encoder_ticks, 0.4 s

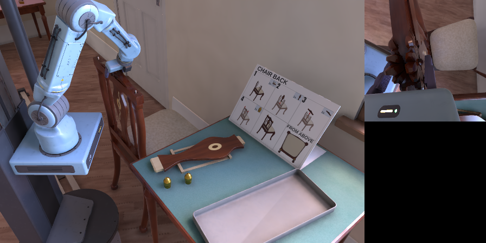R joints 11 24 60 129 13 40 70, 277 312 973, -34 46 -82, 80 60 0, 66. Torso joints 473. Base. Camera 568 -906 1645, -1 78 -62, 100 1 0
2171,2326,2735,3518,2201,2503,2844,66,473,0,0,2048

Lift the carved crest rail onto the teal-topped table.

2176,2329,2742,3526,2210,2493,2839,8,473,0,0,2048
